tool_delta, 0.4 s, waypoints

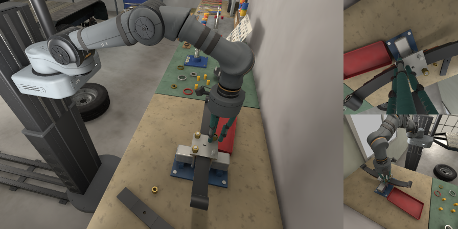R 165 506 434, -1 100 0, 8 0 -100, 28. Base. Camera 669, 1 68 73, 100 -2 0

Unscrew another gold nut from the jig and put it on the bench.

R500500500500501602500
